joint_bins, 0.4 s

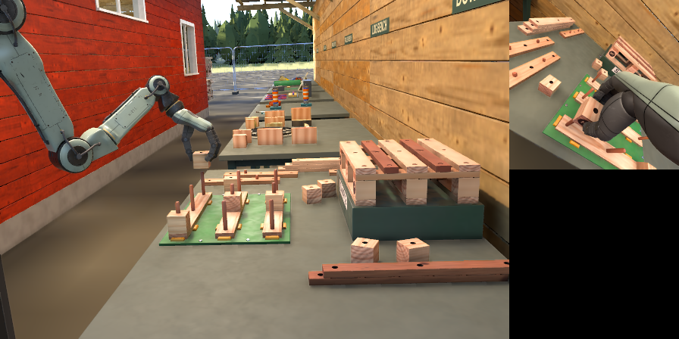R joints -37 14 111 -25 -96 35, 555 264 163, 0 0 -100, 99 -14 0, 44, tips 20 25 148, 27 88 150, 5 88 150, -16 81 146. Torso joints 717. Base. Camera 595 -1287 459, 8 97 -22, 99 -10 -5

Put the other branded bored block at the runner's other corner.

122 131 120 122 128 138 64 127 128 128 128 128 128 128 128 128 128 128 128 128 128 128 128
